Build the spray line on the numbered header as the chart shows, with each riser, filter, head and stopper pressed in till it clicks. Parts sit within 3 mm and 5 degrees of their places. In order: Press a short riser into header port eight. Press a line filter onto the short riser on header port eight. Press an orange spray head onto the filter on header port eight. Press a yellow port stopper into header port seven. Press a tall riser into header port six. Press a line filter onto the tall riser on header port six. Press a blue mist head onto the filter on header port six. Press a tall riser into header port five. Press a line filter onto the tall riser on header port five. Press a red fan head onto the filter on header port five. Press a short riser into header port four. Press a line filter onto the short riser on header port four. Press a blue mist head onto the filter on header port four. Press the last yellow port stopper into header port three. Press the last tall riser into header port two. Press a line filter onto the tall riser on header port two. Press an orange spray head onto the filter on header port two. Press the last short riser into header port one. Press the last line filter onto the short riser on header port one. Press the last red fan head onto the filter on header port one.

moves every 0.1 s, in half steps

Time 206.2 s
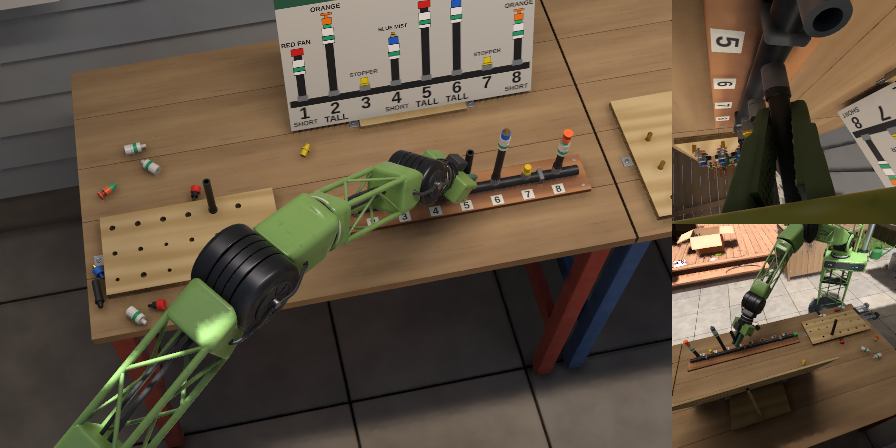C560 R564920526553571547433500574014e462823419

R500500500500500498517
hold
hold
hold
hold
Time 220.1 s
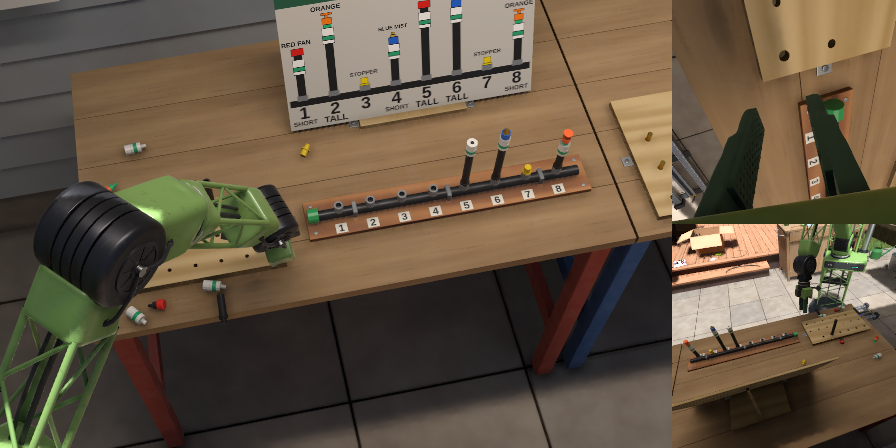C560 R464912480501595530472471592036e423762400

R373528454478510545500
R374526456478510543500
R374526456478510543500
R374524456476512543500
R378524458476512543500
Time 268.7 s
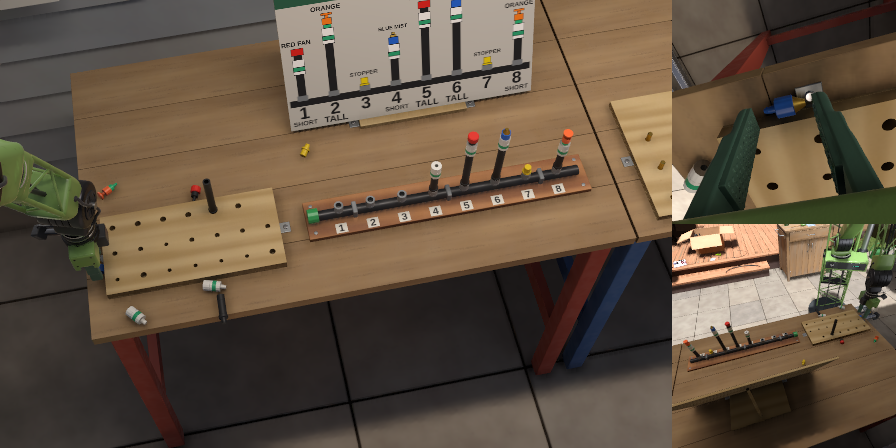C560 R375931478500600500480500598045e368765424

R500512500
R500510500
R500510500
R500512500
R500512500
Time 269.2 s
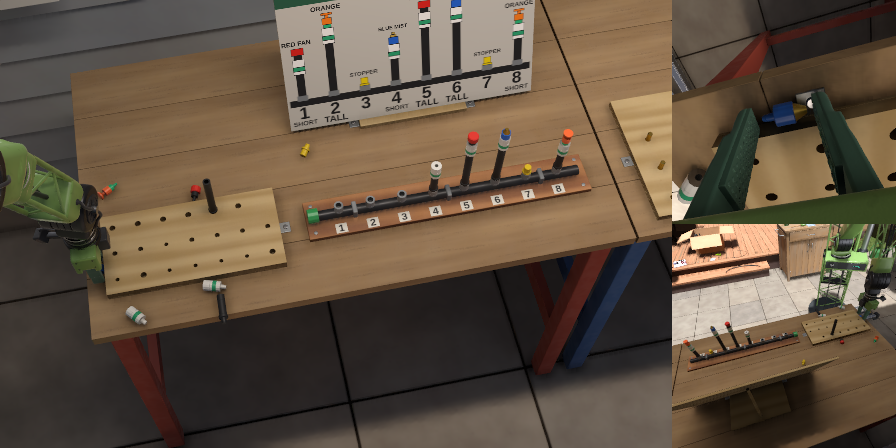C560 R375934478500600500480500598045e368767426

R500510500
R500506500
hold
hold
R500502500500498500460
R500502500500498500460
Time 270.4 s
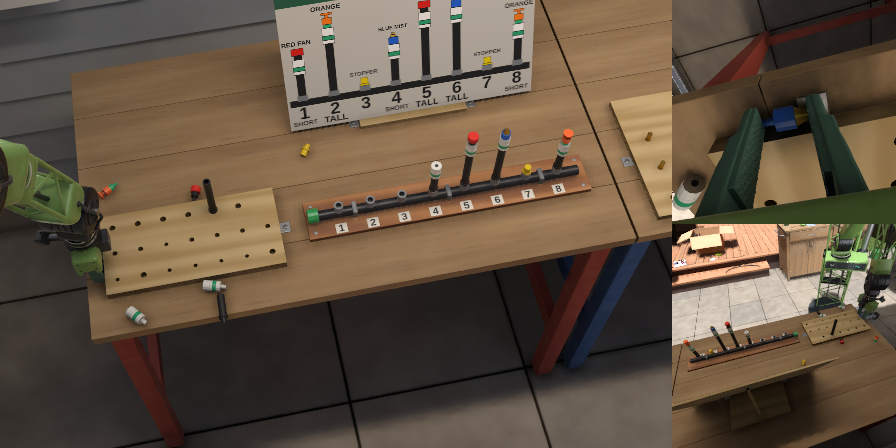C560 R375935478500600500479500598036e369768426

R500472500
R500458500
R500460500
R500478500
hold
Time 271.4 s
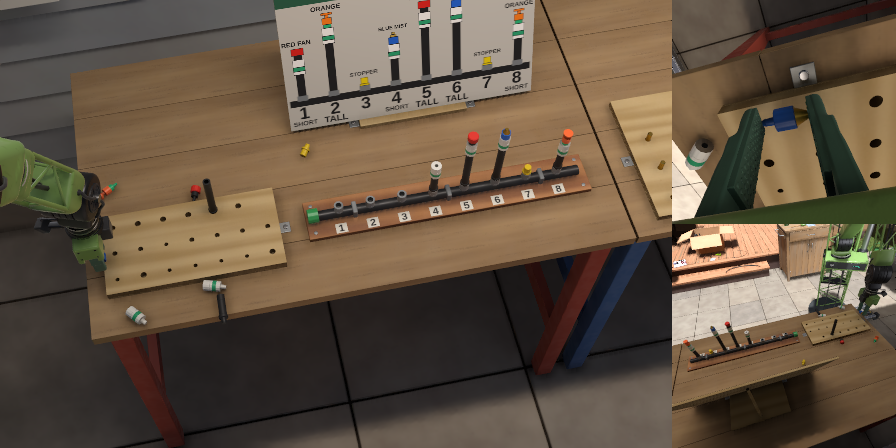C560 R379924479500600500479500598036e371762420

R553516511
R532532508
R510534501
R500522500
hold
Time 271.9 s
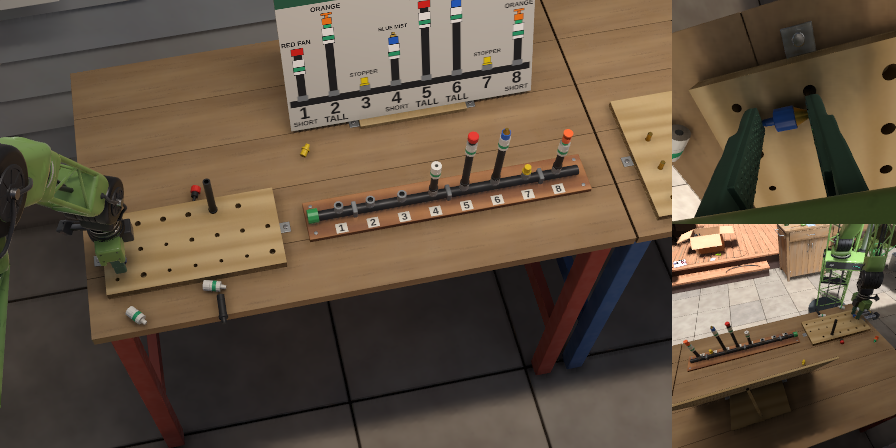C560 R386930480500600500479500598036e376767424

hold
hold
R500500500500500500512
hold
hold
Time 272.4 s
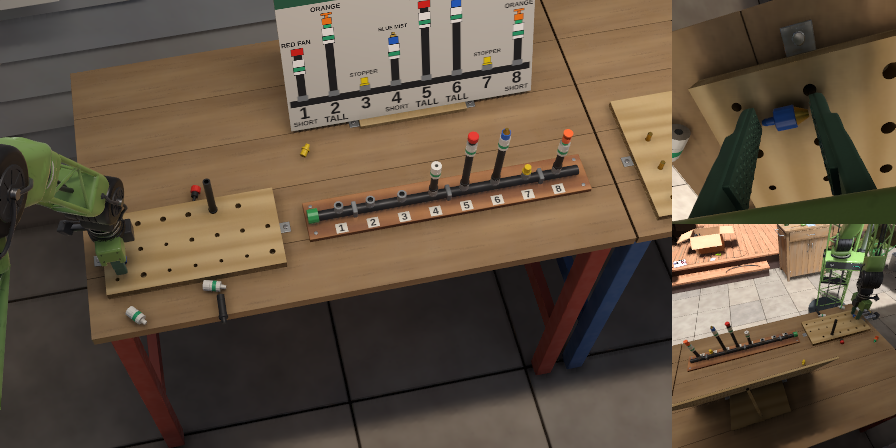C560 R387930480500600500479500598046e376767424

hold
R500496500
R500478500
R500458500500500500486
R500448498500492500500
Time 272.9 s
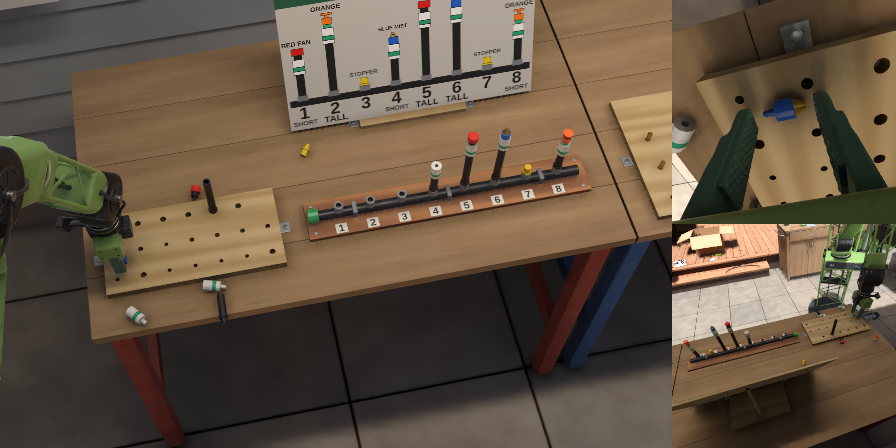C560 R387925480500600500479500598045e376763421

R498450500498480502500
R498462500494466502500
R500478500492454502500
R500494502492450502500
R500500500492448504500
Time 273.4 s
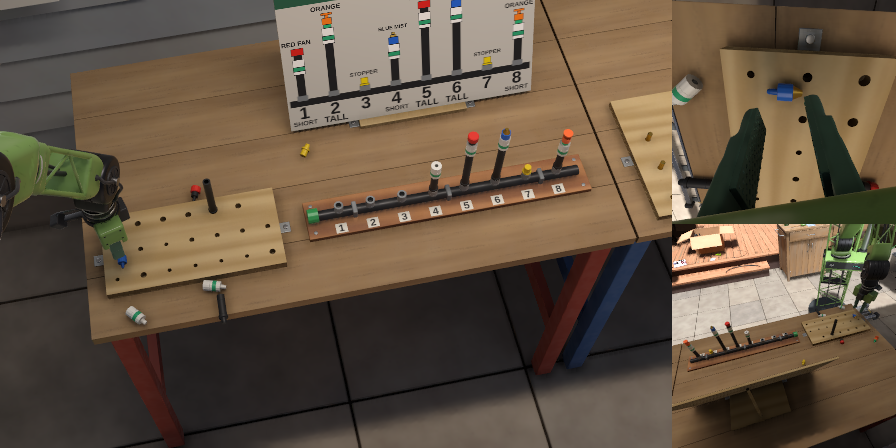C560 R386917480499600495447503585034e375760417

R500504500492446504500
R502506500492446504500
R500506500492448504500
R500506500492448504500
R500508500492446504500
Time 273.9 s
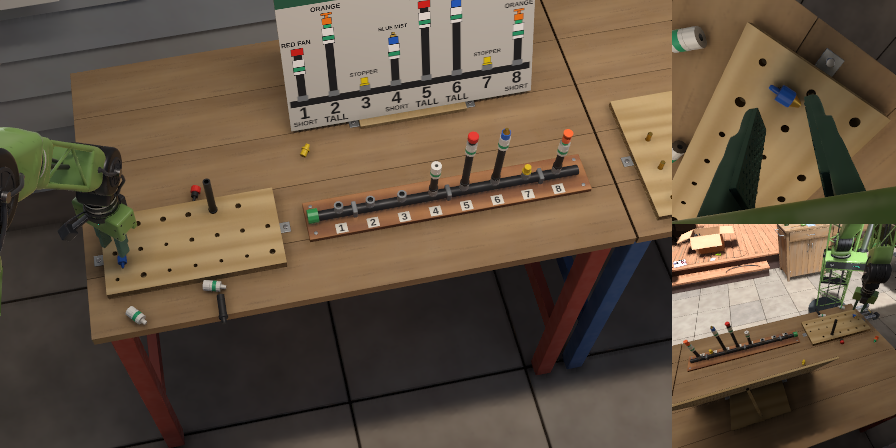C560 R386918480499599487412505547034e375763420

R502508502492446504500
R502508500492448506500
R502508500492448506500
R502508502494452504500
R500506502494460504500
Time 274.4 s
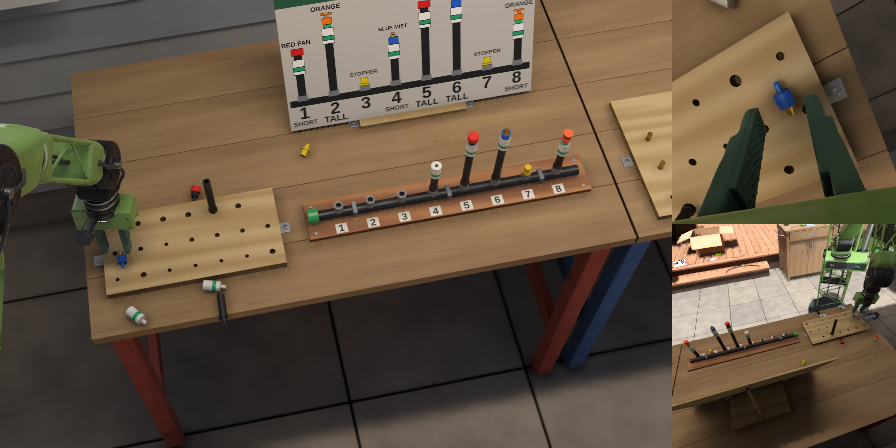C560 R387920481502598480400502498034e374766424

R502504500494468504500
R502504500496478502500
R500502500498488500500
R500500500
hold
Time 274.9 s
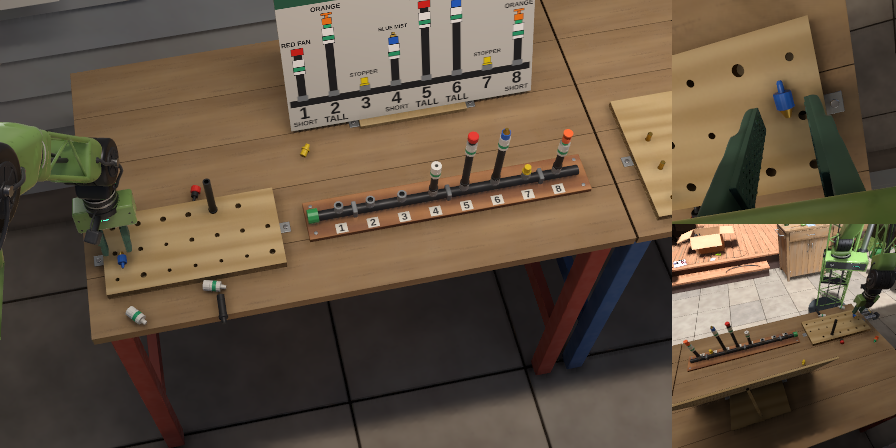C560 R387921481504597478402500480034e373768425

hold
R500518500502500500494
R502536502
R502544502
R500538500
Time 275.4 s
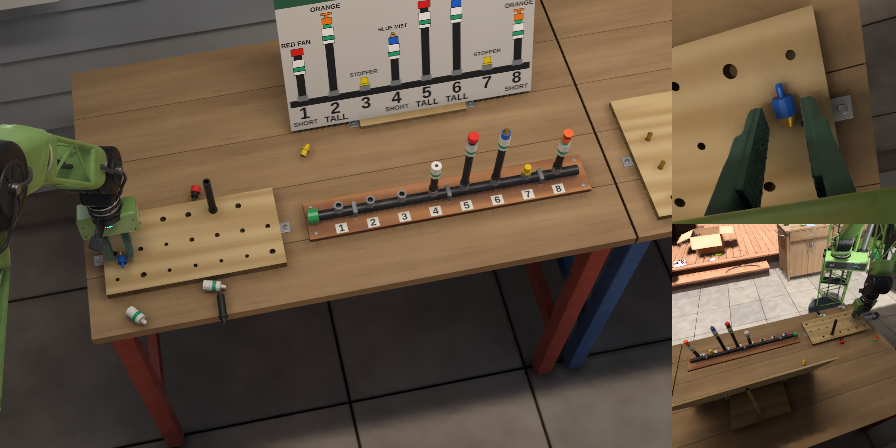C560 R387928481504598478402500480028e374771428

R500528500
R500518500
hold
hold
R500500500502500500472
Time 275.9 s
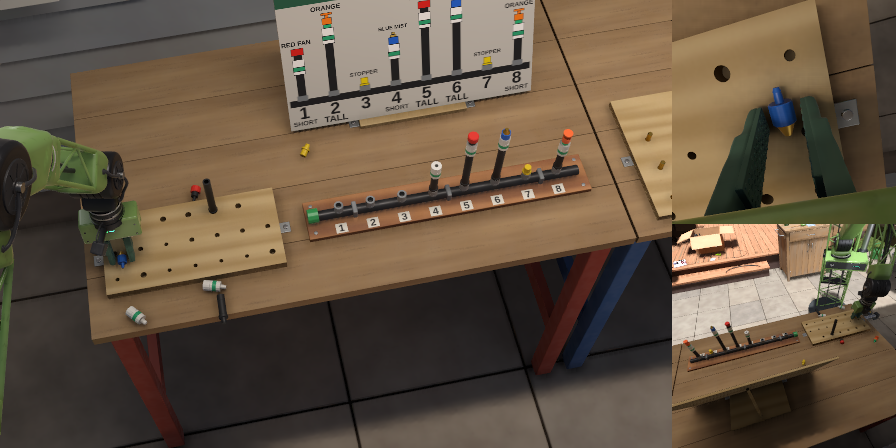C560 R387932481504598479402500480028e374774430

hold
hold
hold
hold
hold
R500498500
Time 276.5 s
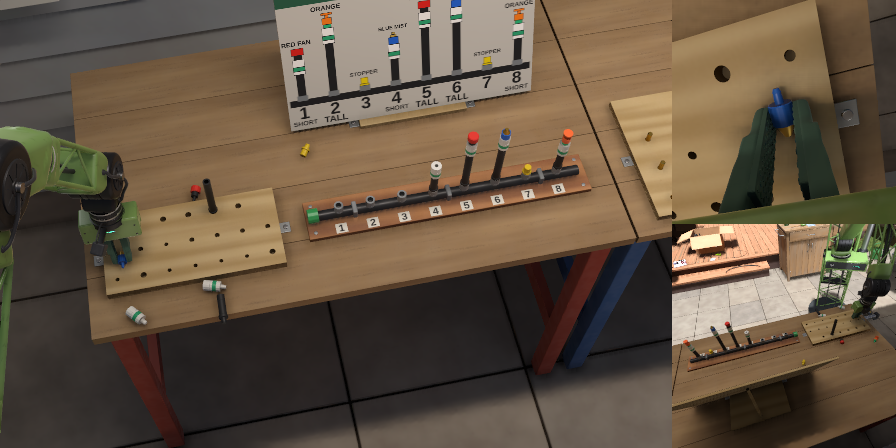C560 R387932481504598479402500480016e374774430

R500488500
R500474500
R500454500
R500442500
R500458498
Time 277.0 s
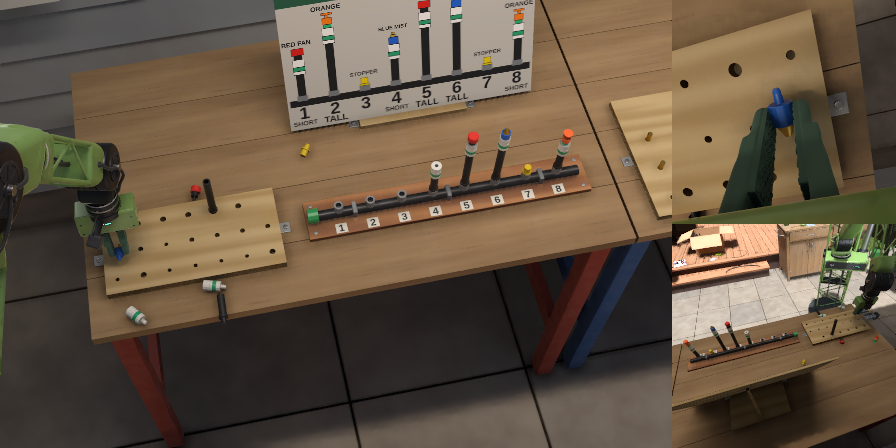C560 R387922481504598480402500480016e374768425

R500486500498500500500
hold
hold
hold
hold
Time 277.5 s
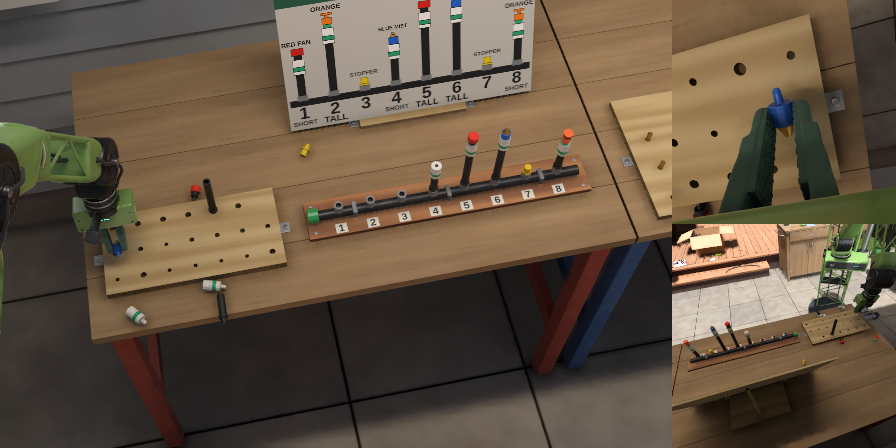C560 R387920481504598479402500480016e373767424

R526496507508504500500
R557490517516508499500
R585484524524514499500
R602482531530516496500
R612478532532518496500
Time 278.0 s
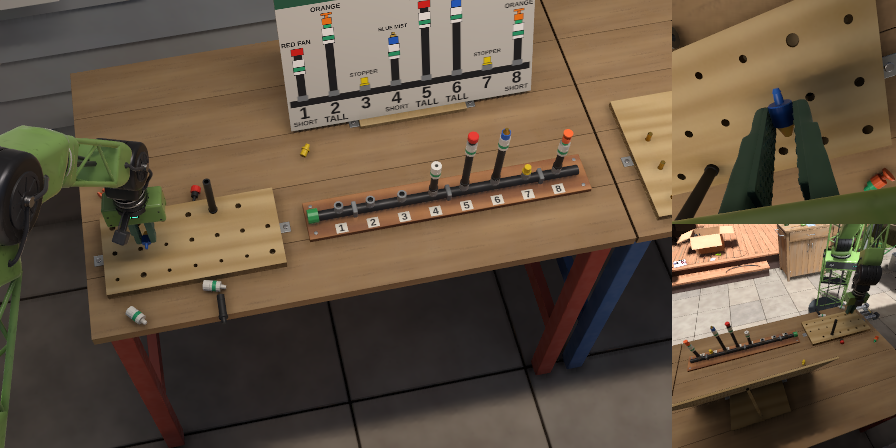C560 R405917486504600495401504490016e384764419

R616478534534518496500
R618478534536518494500
R620476532536520492500
R620474534534520492500
R620474534534520492500
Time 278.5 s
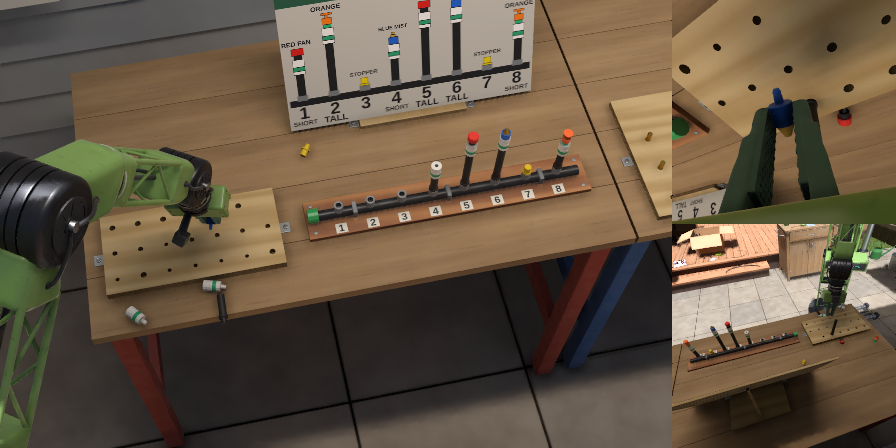C560 R437911495511596525401508510016e401762411

R622474534536520490500
R624474534535522488500
R626470534535522486500
R628468535535524484500
R626472532533524484500
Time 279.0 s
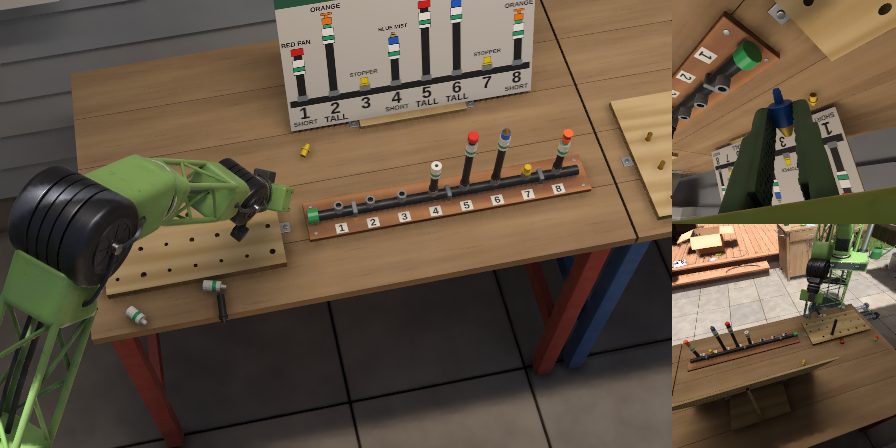C560 R472903505528582550407512534016e416764407

R622476528531524486500
R622472528531526484500
R624470530531528482500
R624472530531528480500
R626470528531530480500
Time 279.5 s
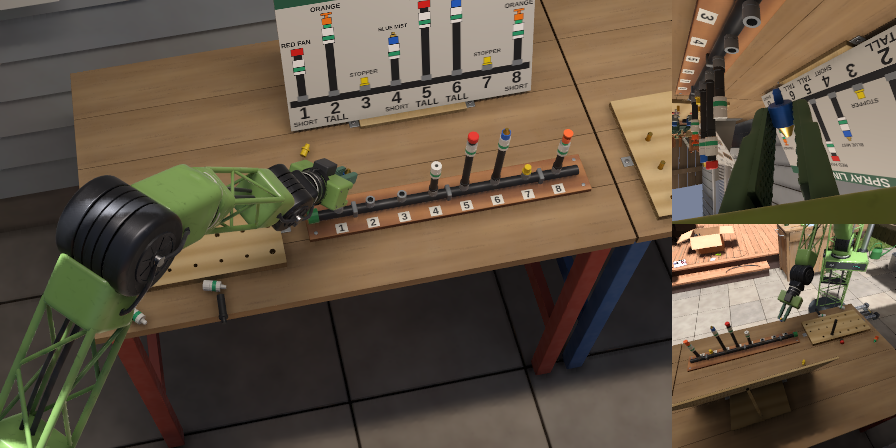C560 R506895513552560560420511559016e428773409

R624470528533530480500
R623470526533530480500
R621474524531530478500
R611484522529528480500
R589500517525524483500
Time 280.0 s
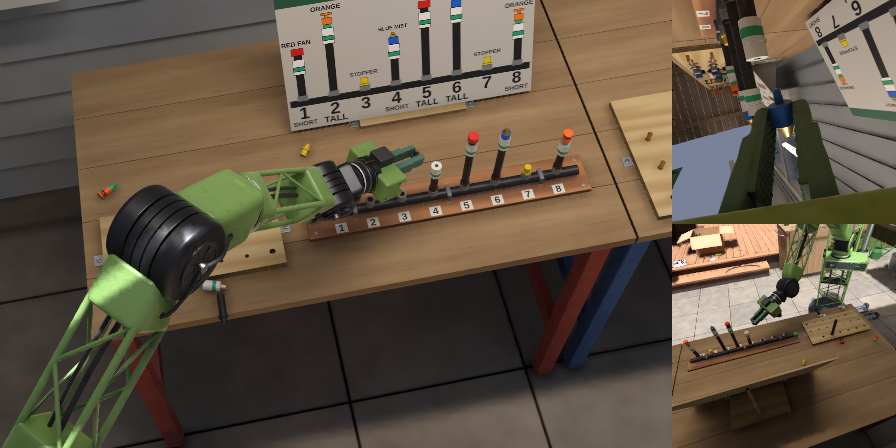C560 R539888520577532556440503580016e440790415

R565514509517518487500
R532528506510510493500
R508534504
R498524502
hold
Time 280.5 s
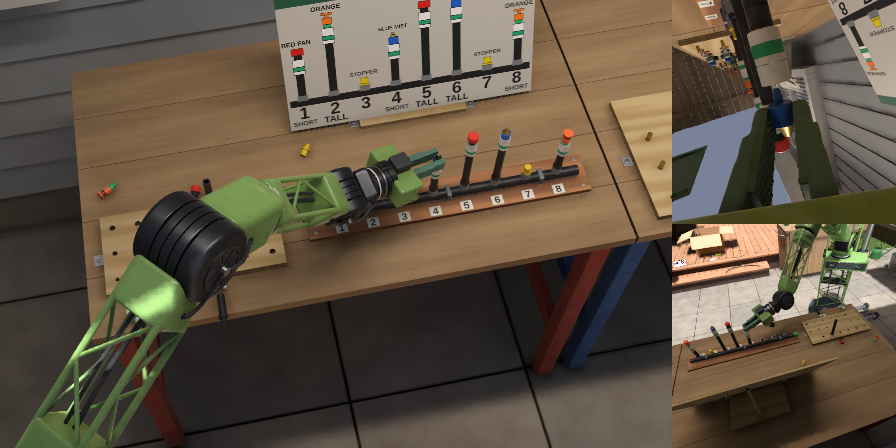C560 R548895521583523551448499585016e444802420

hold
hold
hold
R498502500
R498504502500500498500
R500506502
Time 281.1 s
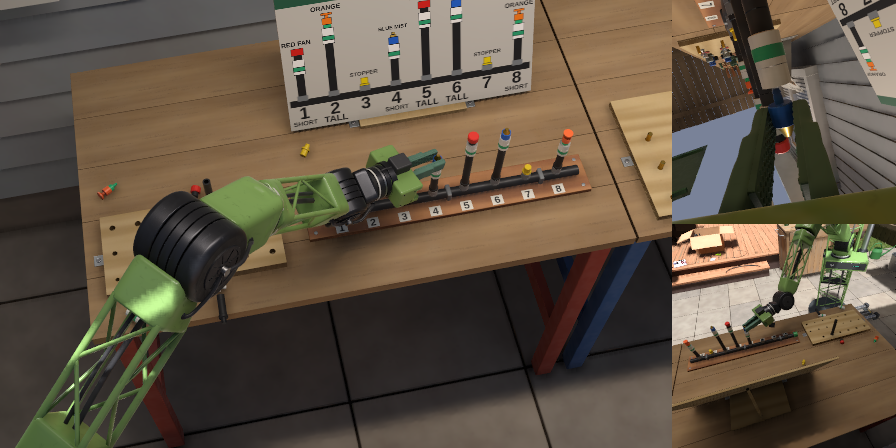C560 R548895521583522551448500585016e444802421

R500510500
R500512500
R500514500
R498516498
R500518498
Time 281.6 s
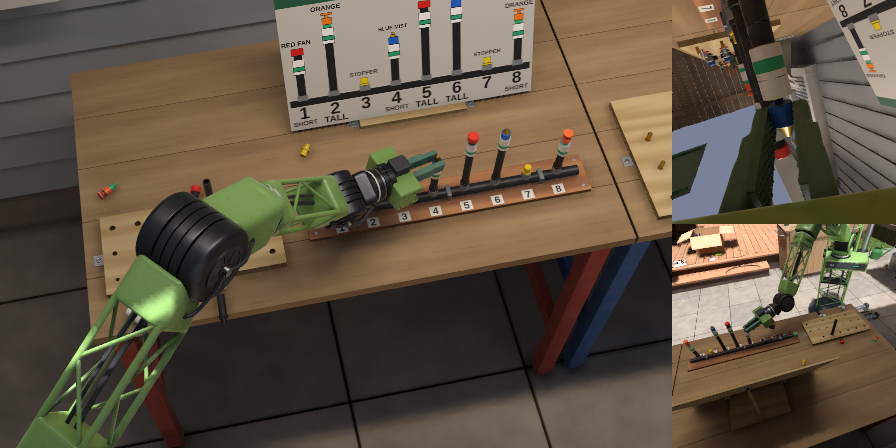C560 R548897521583521551448499585016e445804421

R500520498
R500524498
R500524500
R498526498
R500530498
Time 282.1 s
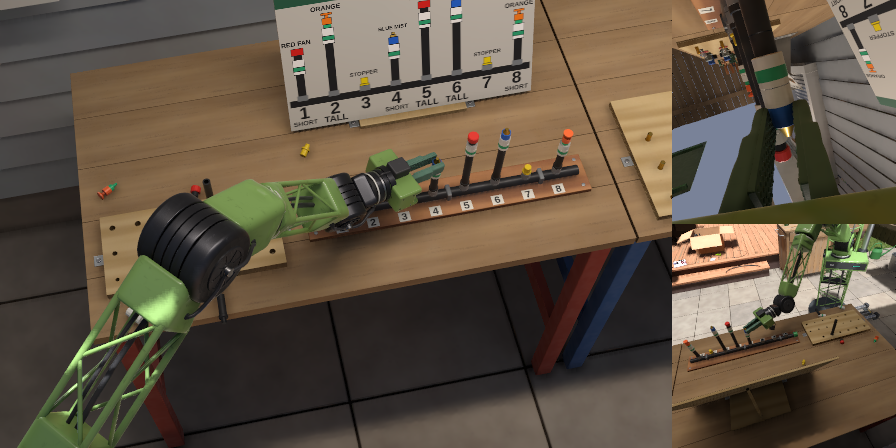C560 R548898521583520551448500585016e445805422

R502504502498500502500
R500504500
hold
hold
hold
hold
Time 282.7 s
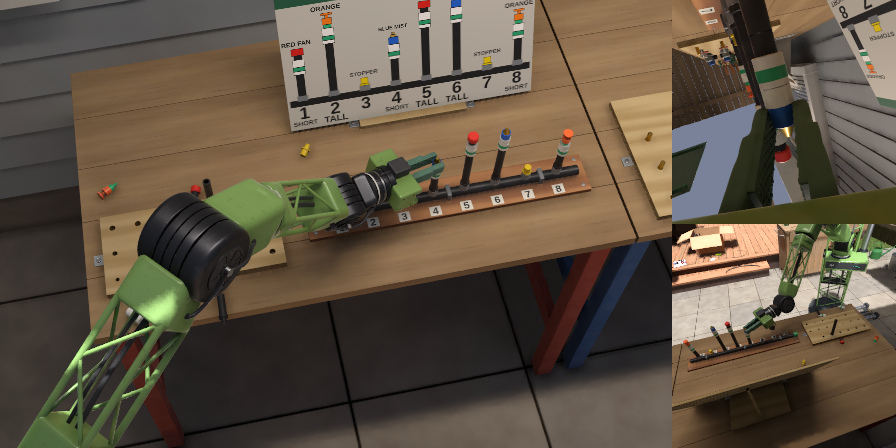C560 R548898521583520551448500585016e445805422

R500500500500500500500
hold
hold
hold
R500500500500500500517
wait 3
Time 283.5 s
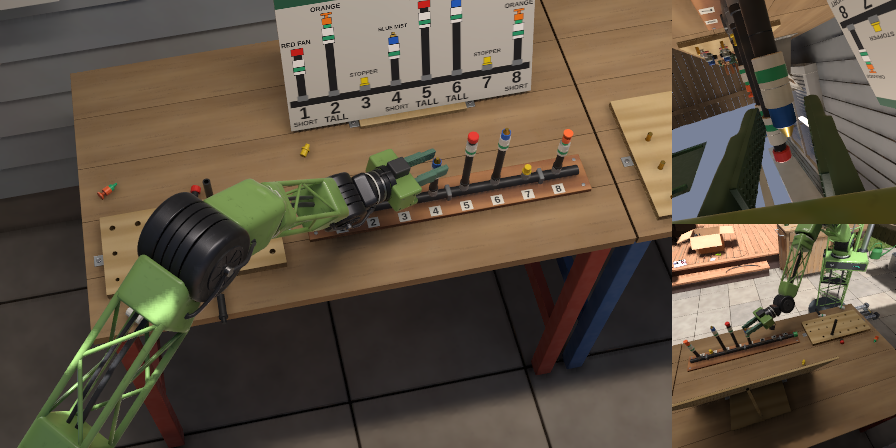C560 R548898521583520551448500585033e445805422

R498500498
R483498489498500502500
R467494480498500504500
R453492476498498504500
R447498481496496506496
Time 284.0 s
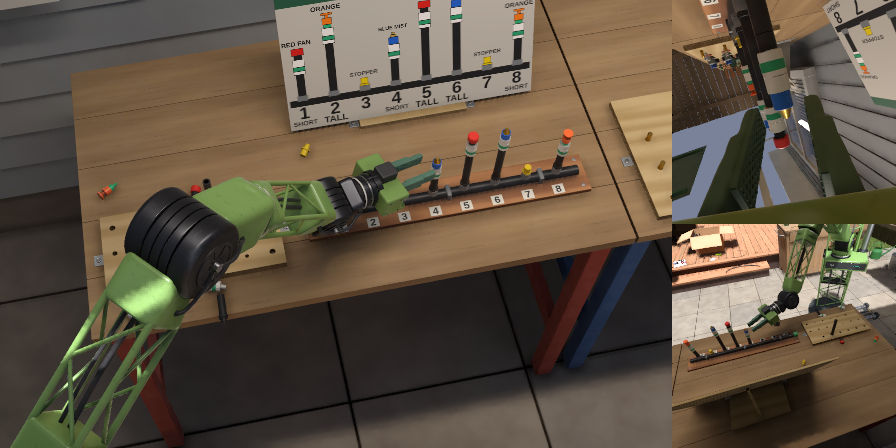C560 R540897517582524552447499585033e442799420

R432510498489486513500
R417526518481476523500
R414538535475470529500
R416544544474468531500
R420548550472468534500
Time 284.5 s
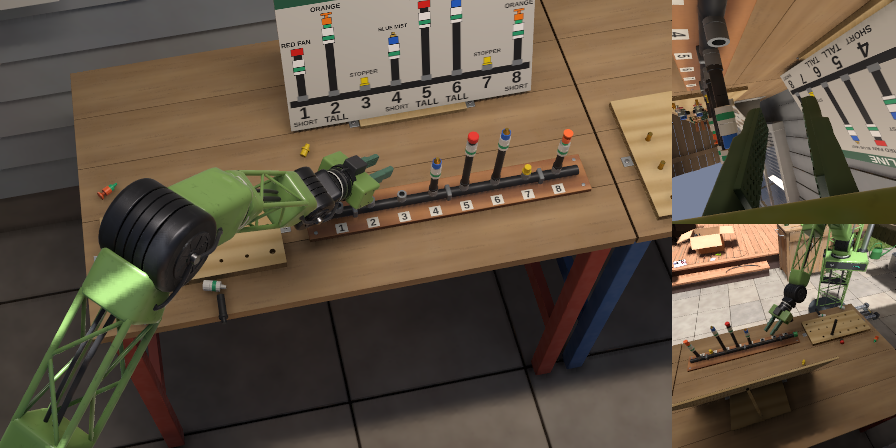C560 R517906524559551562428500569029e435790418

R421546552470468534500
R434538541473474525500
R453526528479484517500
R461520526483488515500
R463520528483488513500
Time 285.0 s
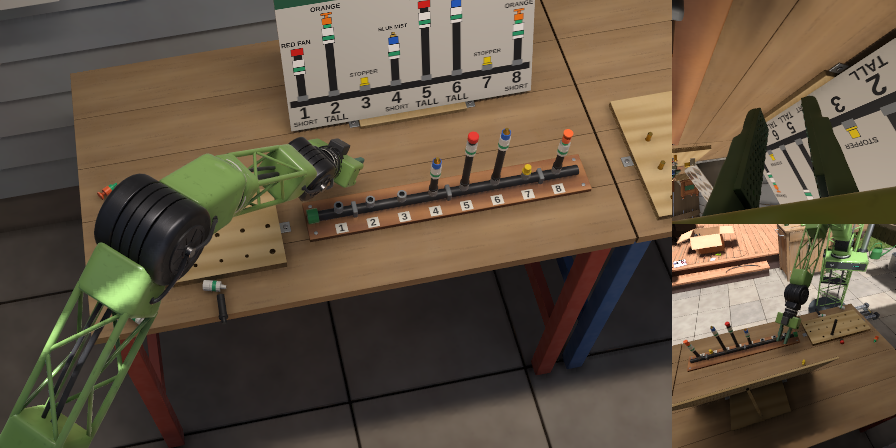C560 R503914534536574557416498555029e432793422

R456524530481488513500
R434534539471486518500
R416538546463482520500
R418538544463484518500
R430532538467488516500
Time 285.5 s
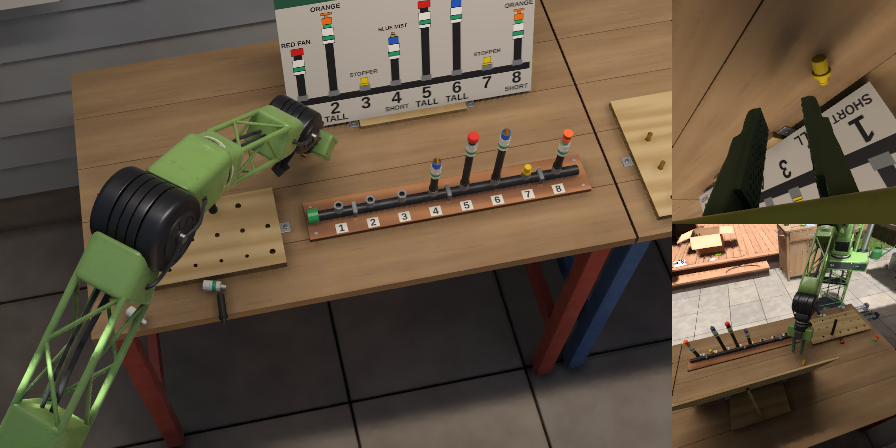C560 R483923544516592536410499543029e427804433

R445524529473492511500
R461516518480494507500
R478508507
hold
R500500500
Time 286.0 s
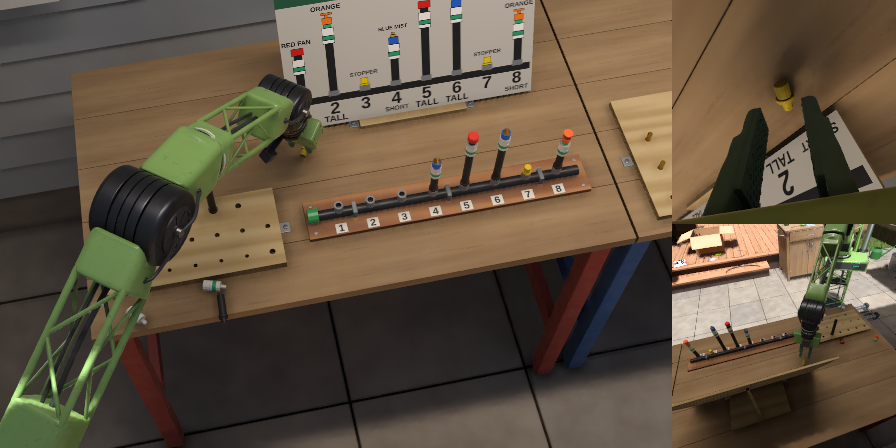C560 R476926548511596525408500540029e423813439

hold
hold
R500502500500498500494
R500518500
R500536500498496500500
R500544500
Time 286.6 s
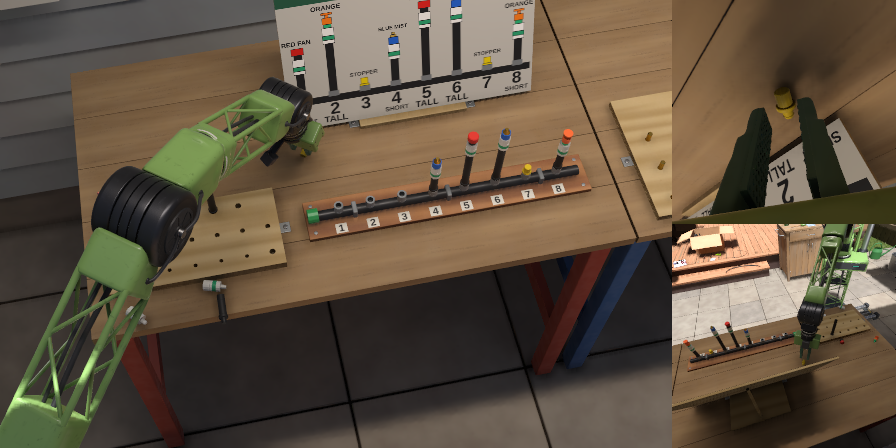C560 R476930548510596525408500538023e424815440

R500540502
R500526500
R500516500
R500506500
hold
hold
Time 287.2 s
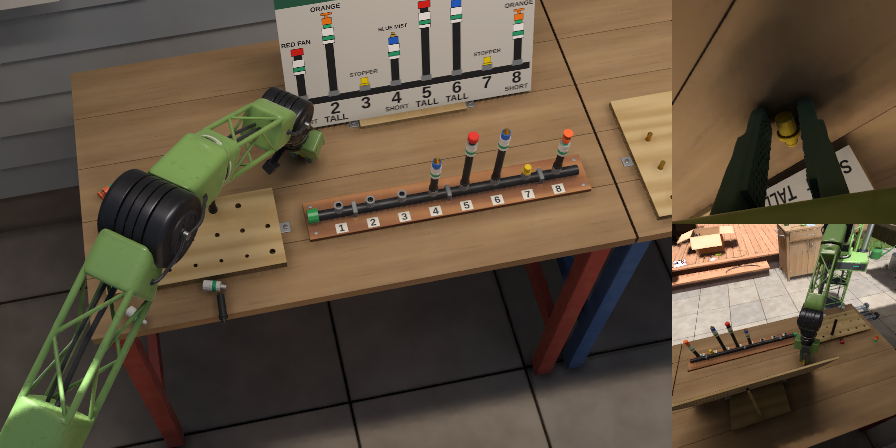C560 R476937548510596525407500538023e425819442

R500502500500500500477
hold
hold
hold
hold
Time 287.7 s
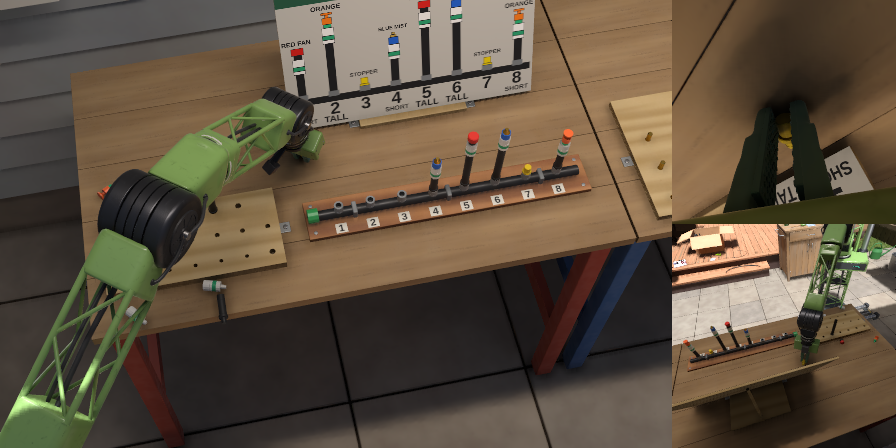C560 R476937548510596525407500538012e425819442

hold
R500494500
R500482500
R500462500
R500442500
R500446500
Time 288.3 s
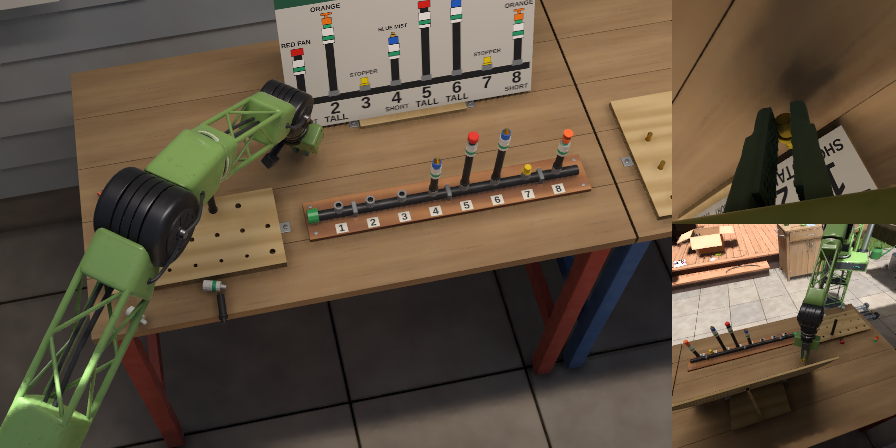C560 R476929548510596525407500538012e424815440

R500472500
hold
hold
hold
hold
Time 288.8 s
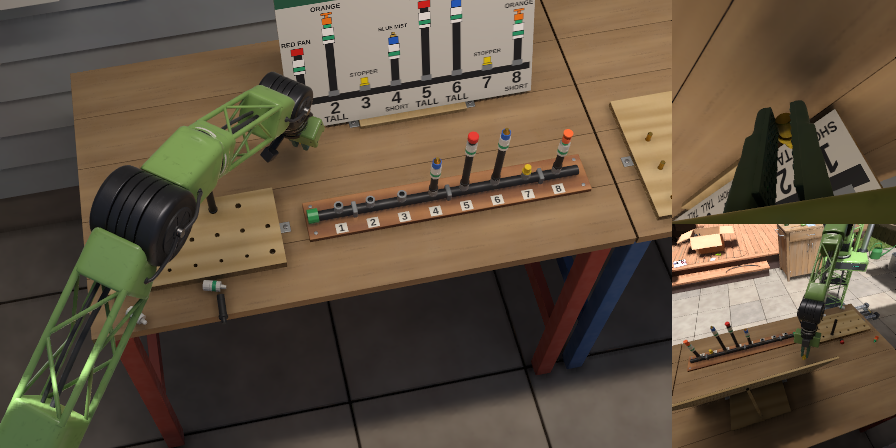C560 R476926548510596525407500538012e424813440

R509498487490494497500
R521494475480484491500
R532490464471478485500
R540488456463474482500
R546486452457470480500
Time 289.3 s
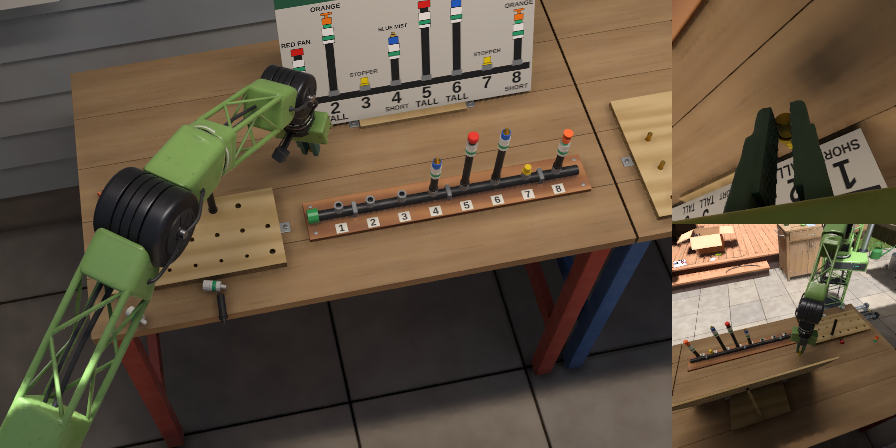C560 R483924540517598507403515521012e424816441

R548484451455470478500
R548482453455472478500
R548482455455472478500
R550482457455472478500
R550480459455472478500
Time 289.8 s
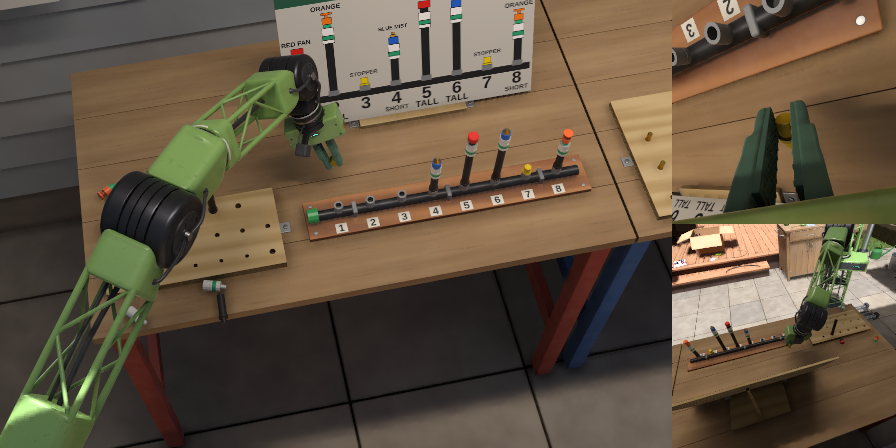C560 R496919528538589475408535483012e424825445

R550478463453472478500
R550478465453472478500
R552480469453474480500
R555476471453474480500
R555478473451474481500
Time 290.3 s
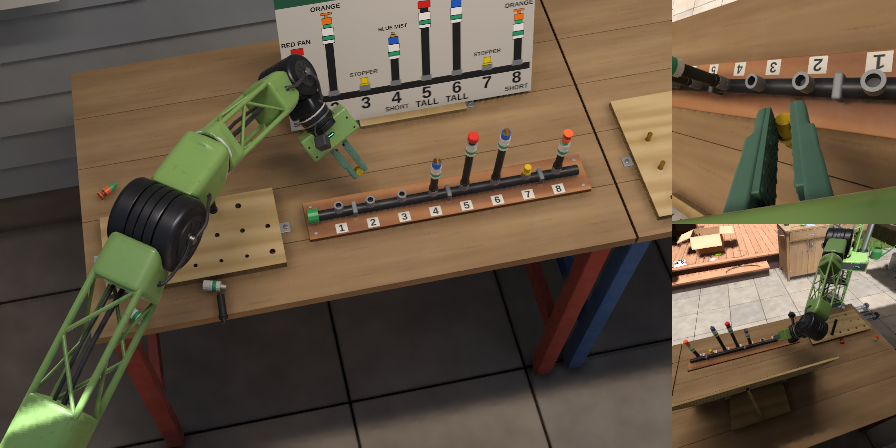C560 R510913519562564455424534445012e424835448

R553478477451476479500
R553480481451476479500
R553482485451476481500
R553484487453478482500
R550492491455480482500
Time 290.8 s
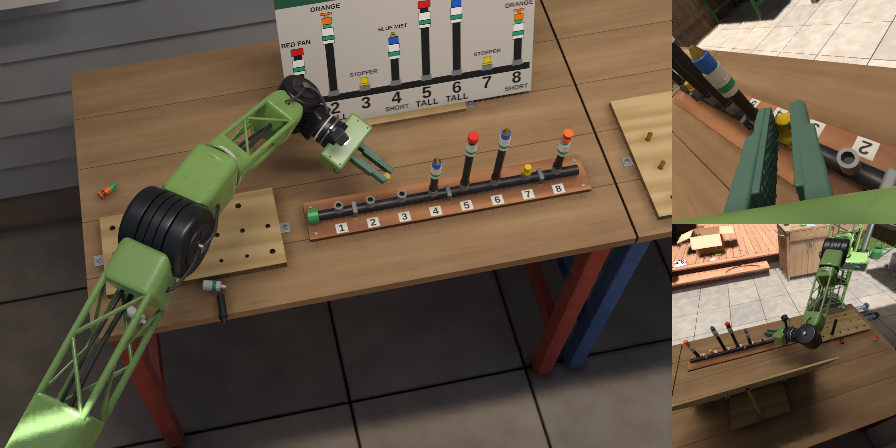C560 R525907514581529449444514418012e427845450

R542504494461482484500
R530516498471488489500
R516528499486494495500
R504536500
R500522498
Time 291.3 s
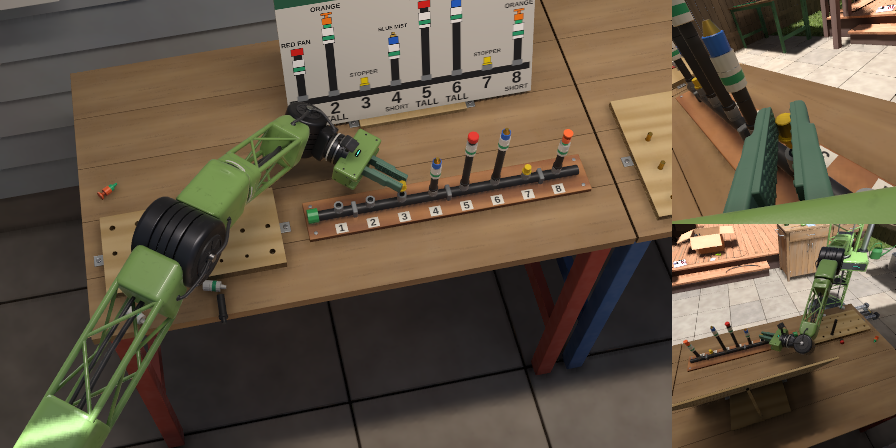C560 R532913513587512453452500412012e430854451

hold
hold
hold
R500502502
R502504502
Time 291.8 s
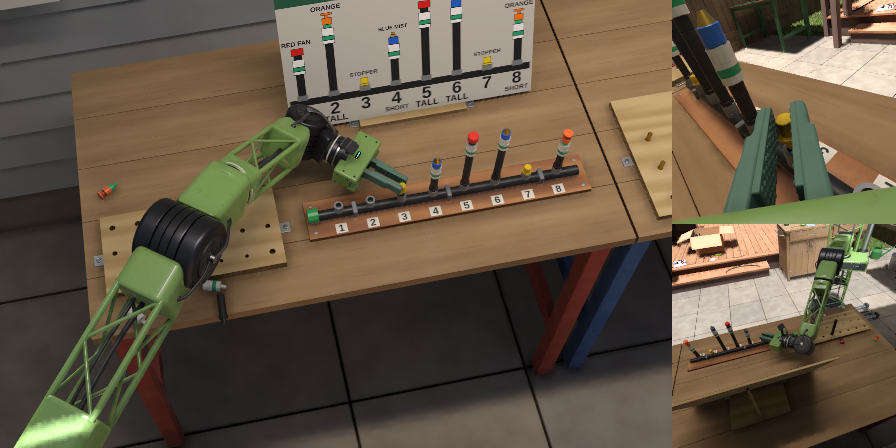C560 R532914513587512453452500412012e430855451

R502508500
R500510498
R500512500
R500512500
R500512500
